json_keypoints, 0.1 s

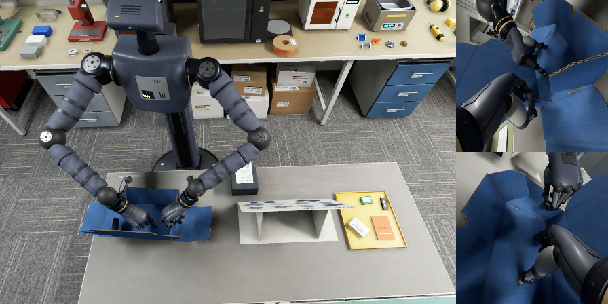R 538 -34 14, 1 1 -100, 34 94 1, 66, tips 13 -10 123, 14 98 126, 6 44 68, -10 41 60, -21 40 54. L 564 102 58, 43 0 -90, -24 96 -12, 0, tips 16 -37 107, 19 -51 108, 7 -45 63, -10 -42 56, -22 -41 51. Base. Camera 934 360 1186, -56 -4 -83, -7 100 0
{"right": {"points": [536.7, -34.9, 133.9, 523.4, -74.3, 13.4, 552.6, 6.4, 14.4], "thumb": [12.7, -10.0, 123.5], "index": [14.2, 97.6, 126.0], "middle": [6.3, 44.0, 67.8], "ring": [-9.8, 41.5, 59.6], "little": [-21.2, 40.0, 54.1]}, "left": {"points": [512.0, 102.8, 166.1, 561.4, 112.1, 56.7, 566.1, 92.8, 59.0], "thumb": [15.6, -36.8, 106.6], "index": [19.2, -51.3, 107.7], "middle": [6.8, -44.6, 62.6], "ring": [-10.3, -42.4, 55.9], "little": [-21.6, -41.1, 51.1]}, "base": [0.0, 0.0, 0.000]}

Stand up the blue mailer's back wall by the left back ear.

{"right": {"points": [535.4, -36.9, 121.4, 523.2, -70.2, 1.4, 547.4, -3.5, 1.4], "thumb": [14.6, -3.0, 125.4], "index": [14.9, 96.3, 126.0], "middle": [6.4, 44.0, 67.9], "ring": [-9.9, 41.4, 58.8], "little": [-21.3, 40.4, 53.7]}, "left": {"points": [501.4, 103.4, 149.4, 552.3, 113.3, 40.7, 557.1, 94.0, 43.0], "thumb": [19.4, -53.4, 96.1], "index": [23.2, -35.5, 96.6], "middle": [6.8, -44.7, 62.5], "ring": [-10.6, -42.6, 55.6], "little": [-21.4, -41.8, 50.4]}}
